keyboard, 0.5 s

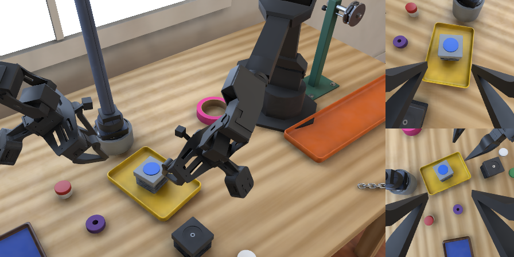R -176 500 504, 43 87 25, 48 1 -88, 65. L -28 588 537, -50 80 34, 57 1 82, 66. Camera 699, 0 67 74, 100 -1 0

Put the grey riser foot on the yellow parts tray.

esc
